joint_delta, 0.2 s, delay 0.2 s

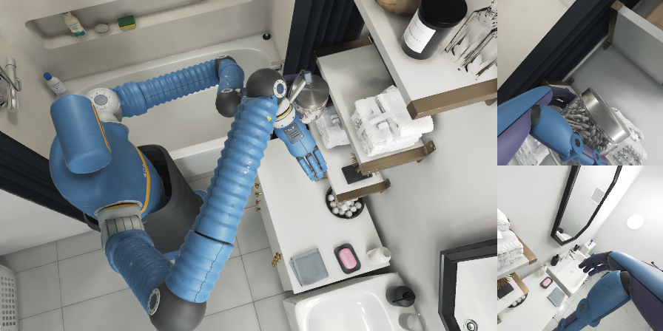R joints 154 34 -116 95 101 -113 123, 613 -232 1577, 23 5 -97, 24 -97 1, 116, tips 15 -27 139, 23 111 143, 6 111 143, -10 111 138. L joints 75 16 -45 123 3 -97 139, 690 -48 1491, 76 -65 1, -65 -76 2, 103, tips 13 15 142, 22 -103 142, 5 -104 142, -11 -104 137. Torso joints 429. Camera 396 -534 2419, 7 34 -94, 96 -27 -2

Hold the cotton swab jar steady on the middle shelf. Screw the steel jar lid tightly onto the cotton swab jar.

R501501499501499500500500t500500500i500500500m500500500r500500500 L524502483404420476514485t503455503i499528499m501515500r501507501
